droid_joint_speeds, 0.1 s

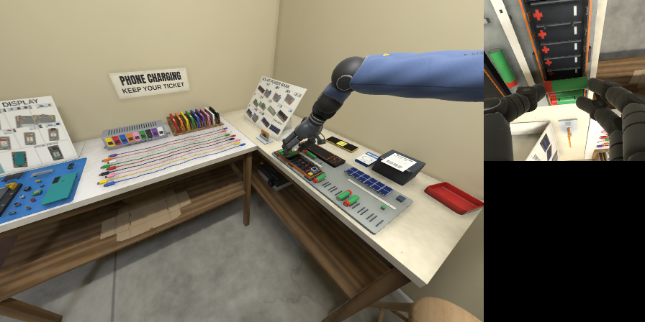R joints 112 26 -104 102 -61 9 38, 814 50 63, 22 30 -93, -68 73 7, 52, tips 0 -38 176, 15 42 178, -15 29 176. Torso joints 445. Camera 137 30 475, 74 31 -60, 38 -92 0

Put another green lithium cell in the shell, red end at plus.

[-0.04, 0.00, -0.01, 0.00, 0.02, -0.04, -0.01, 0.76, 0.000, 0.000, 0.000, 0.000, 0.000, 0.000, 0.000, 0.000, 0.000, 0.000]
